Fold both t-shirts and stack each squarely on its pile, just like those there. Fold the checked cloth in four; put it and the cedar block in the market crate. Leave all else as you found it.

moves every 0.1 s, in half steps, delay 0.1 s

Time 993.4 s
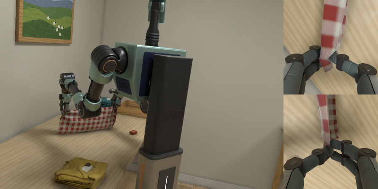C511 R467618703475596515445474579000t500494643i512506644m488506644e527593637 L395622652492596528559527424000t500505642i512494645m488492645e446591576

R530528460507502512500 L525526464513498503500
R528532462507502512500 L525530464513498503500
R528532464506502511500 L525528467513498503500
R528532464506502511500 L525530467511498504500
R528532464506502511500 L523530468511498504500
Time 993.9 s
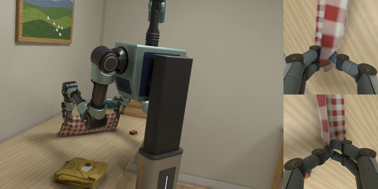C511 R474626694466592521450463578000t500494643i512506644m488506644e539600622 L401630643489592538560537429000t500505642i512494645m488492645e456598562

R528534464505502509500 L523532468510498502500
R526536466505500509500 L522532470510498502500
R525536467506500508500 L522534470511498504500
R525536467506502508500 L523532468511500504500
R526536466506502508500 L523532468510500502500
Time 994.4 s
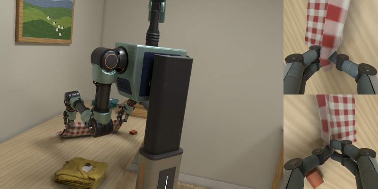C511 R480635686459588526454456577000t500494643i512506644m488506644e550601608 L406638636486588546559545433000t500505642i512494645m488492645e465601548

R526538466506502508500 L524532470508498504500
R526538466505502506500 L524532470508498504500
R525536467505502506500 L524532470507498505500
R523534468507502505500 L520528471505498503500
R522532470507502505500 L521526472505498503500
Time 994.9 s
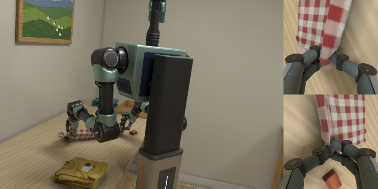C511 R486645678455584531458449575000t500494643i512506644m488506644e560600595 L412647628482584551559551437000t500505642i512494645m488492645e473601537

R520528471505500503500 L518522475505500503500
R518522475505500503500 L518518478505500503500
R515518480505502503500 L515514480504498505500
R515516483 L512510483504498505500
R511512486503500503500 L510506487
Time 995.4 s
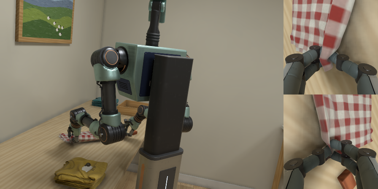C511 R490651672453581535460445573000t500494643i512506644m488506644e565597587 L416651623479581554558555440000t500505642i512494645m488492645e479600530

R508508491 L508504491
L505502496501500502500
R502500499
hold
L500500497
hold
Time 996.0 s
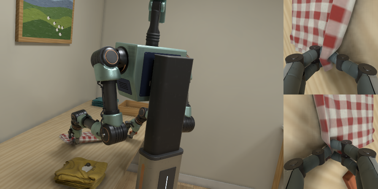C511 R491653671452580536460444573000t500494643i512506644m488506644e566596586 L416652622478580555557557441000t500505642i512494645m488492645e480599529

hold
hold
R499498498 L499500498
hold
hold
R500500500
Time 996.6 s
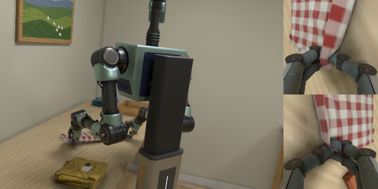C511 R491653671452580536460444573000t500494643i512506644m488506644e566596586 L416653622478580555557556440000t500505642i512494645m488492645e480599528

hold
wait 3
R503498497 L502498496
R505498496 L505498493
R505498493 L510500490
R506498492 L510500487
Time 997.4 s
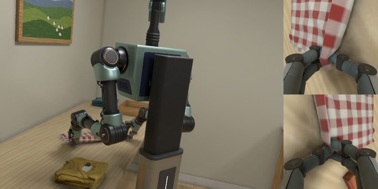C511 R491653670452580536460444573000t500494643i512506644m488506644e566596586 L417653621478580555557556440000t500505642i512494645m488492645e481599528

R507500489 L511498486
R508500491 L511498486
R506500492498500501500 L511500486
R506498492 L510500487
R505498493 L508500488
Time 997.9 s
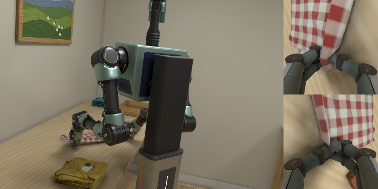C511 R493653668452580535461444573000t500494643i512506644m488506644e568595584 L420653617478580555557556441000t500505642i512494645m488492645e483598524

R503498495 L506498492
L503498495
hold
hold
hold
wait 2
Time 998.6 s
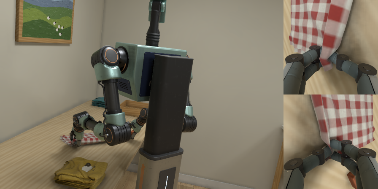C511 R493653668452580535461444573000t500494643i512506644m488506644e568595584 L420653616478580555557556440000t500505642i512494645m488492645e484597523

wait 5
L502498499499500498500
R503498497497500500500t500517491i500488495m500487495 L502498499497500497500t500484491i500514494m500515493
R502498496495500497500t500513493i500491496m500490496 L502498499496502495500t500489494i500510496m500511495
R502498496493498495500t500511495i500492497m500492497 L500498497493502495500t500491496i500508497m500510496
R500498497492498494500t500508496i500495498m500495498 L500498497492502494500t500494498i500505498m500507498
R502498496491498492500t500499500i500502501m500502501 L502498496491502492500t500502501i500499500m500500499
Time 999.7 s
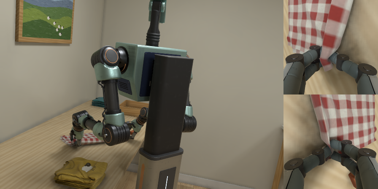C511 R494653667454583532459448575000t500493643i512506645m488506645e567596585 L421653616481583552558552438000t500505643i512493645m488492646e482598525

R502498496490498490500t500493502i500506502m500506502 L503498497490502490500t500508502i500494501m500496500
R503498495488496489500t500491502i500508502m500509502 L503496497487502490500t500510502i500493501m500494500
R503496497487496487500t500491502i500508501m500508501 L502496496484504487500t500510502i500493501m500493501
R505496496486496486500t500495501 L502496496484504487500i500495501m500495501
R502496496485496484500t500497500i500504500m500504500 L502498496481504487500i500496500m500496500
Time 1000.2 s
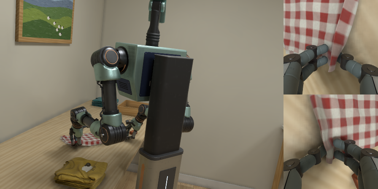C511 R494653666460589523453458578012t500485645i512514646m488514647e565597588 L421652615489589544561541432011t500515645i512487646m488487646e478599528

R502498496485496484500t500496500i500504500m500504500 L502498496480504488500t500504500i500495500m500496500
R502496499482496484500 L502496499480504488500t500503500
R503498497482496484500t500496500i500504500m500504500 L503496497480504488500t500504500i500496500m500496500
R503496497482496484500 L503496497480504488500i500497500
R503498497483496483500t500497500i500503500m500503500 L502498496477506488500t500503500i500497500m500496500
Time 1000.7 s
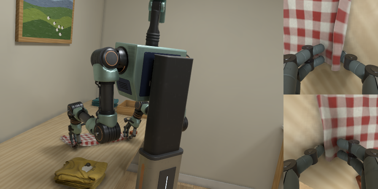C511 R495652665472596508446477581023t500479646i512519646m488519647e559600596 L422652614500596529562522425023t500521646i512481647m488481646e472601536

R502496499482496481500 L500498497477506488500
R500496497479496481500t500498500i500502500m500502500 L502498499477504488500t500502500i500498500
R502496499479496481500 L502498499476504486500
R502496499481496482500t500499500i500502500m500502500 L502498499476504486500t500501500m500499500
R502494499482496481500i500501500m500501500 L502498499477504488500i500499500
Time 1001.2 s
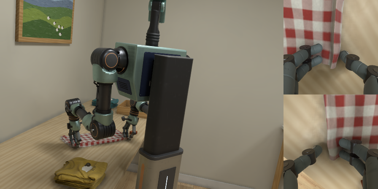C511 R496652664490599489441503580030t500476646i512523647m488523647e549601609 L422652613514599506559497420030t500524646i512477647m488477646e463601549

R502494499483496483500t500499500i500501500m500501500 L502498496480502488500t500501500i500499500m500499500
R503496495486498486500 L503498495483502488500
R505498493488498489500 L505498493485502491500
R508498488492498494500 L508498488491502495500
R515496483495500497500 L515498483495502497500
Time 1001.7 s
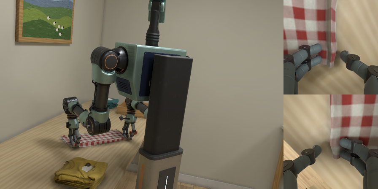C511 R497651663503597476440521577032t500475646i512524647m488524647e544601615 L423652612523597489556478420032t500525646i512476647m488476646e459600555

R518496478496500498500 L518496478
R518498478 L519496476499500498500
R515498477 L517498476
R513498481 L515500477
R512498483 L517500476
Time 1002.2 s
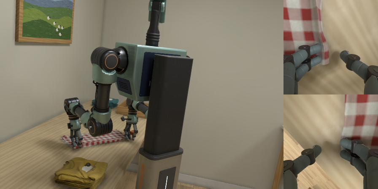C511 R500651658504596474440524577032t500475646i512524647m488524647e546601611 L427652607524596488556476420032t500525646i512476647m488476646e462601552

R513500484 L517498476501500502500
R515500483503500500500 L518498478
R513498484504500502500 L516498479503500503500
R510498484504500505500 L515498483505498503500
R507496489505502506500 L511496486507498502500
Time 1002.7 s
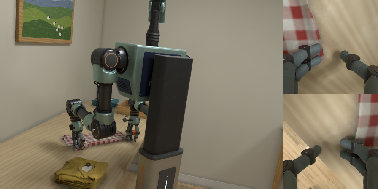C511 R504651654503597475440522577032t500475646i512524647m488524647e550601605 L431652601523597489556478420032t500525646i512476647m488476646e469601545

R508492491506502508500 L508494488508498504500
R508488491508502509500 L507490489511498504500
R508484491509502511500 L507484489514498504500
R506480492507502512500 L505478491514498504500
R505478493506502511500 L506476492512498506500
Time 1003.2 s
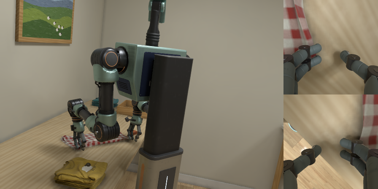C511 R505649652495598482440512579032t500475646i512524647m488524647e555600599 L433649598520598499558487420032t500525646i512476647m488476646e472601538

R505478493506502511500 L506478495511498504500
R503478495506502508500 L505480496510500502500
R503480497506502508500 L502480496510500502500
R502484496505500506500 L500482497507498502500
R503486497504500505500 L500486497507498502500
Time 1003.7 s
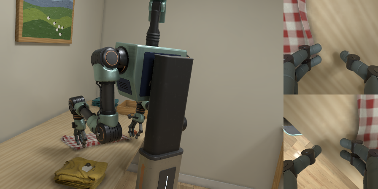C511 R505644651488598487441503581032t500475646i512524647m488524647e558600595 L434644598517598508559496419032t500525646i512476647m488476646e474601534

R502488499502500506500 L503490497
R502490499 L502492499503500500500
L502494499
hold
hold
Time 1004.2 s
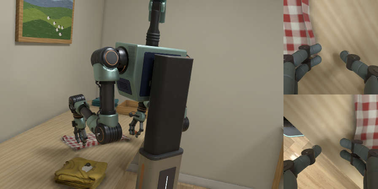C511 R506641651484598488441500581032t500475646i512524647m488524647e560599595 L434642598516598511560499420032t500525646i512476647m488476646e474601531

hold
R497496503t500499500i500502500m500501500 L498496507503500500500
R492492509501500502500t500496500i500504500m500504500 L496492514t500501500i500499500m500499500
R483488517503502503500i500504500 L492490525504500499500
R476486525501502504500t500497500i500503500m500504500 L488488533504500499500t500502500i500498500m500498500
R468480531501500504500t500494500i500506500m500506500 L484482541506498498500
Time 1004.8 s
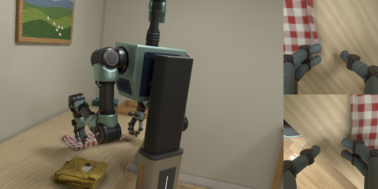C511 R504640653483598489441499581038t500472646i512527647m488527647e559600596 L433641600516598513560501420033t500526646i512476647m488476646e473601534

R465476536502500506500t500496500i500504500m500504500 L482478548509498498500t500503500i500497500m500497500
R458472540502500509500t500491500i500509500m500509500 L479476556510498497500t500502500
R454470545502500509500t500497500i500503500m500503500 L476474563510500497500t500503500i500497500m500497500
R453468546502500509500t500490500i500510500m500510500 L475472564510500497500
R452466549502502509500t500492500i500508500m500508500 L476468566512500496500
